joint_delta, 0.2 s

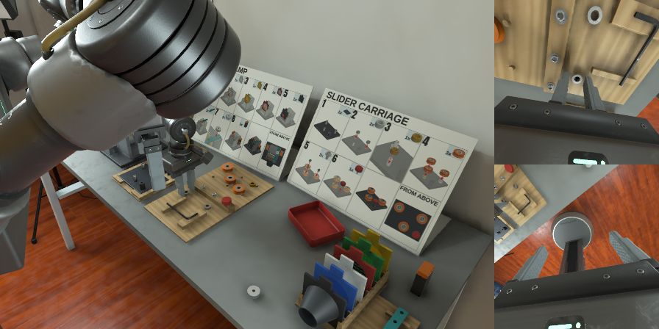R joints 126 24 -83 131 -84 39 -159, 360 -140 327, 0 0 -100, 0 -100 0, 110. L joints 99 20 -122 107 -60 0 108, 481 169 21, 0 0 -100, -92 -40 0, 26. Torso joints 705. Base. Camera 299 -699 680, 33 77 -55, 92 -40 0

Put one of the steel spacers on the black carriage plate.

R500500500501500500501500 L491498497494503494491500 B500500500
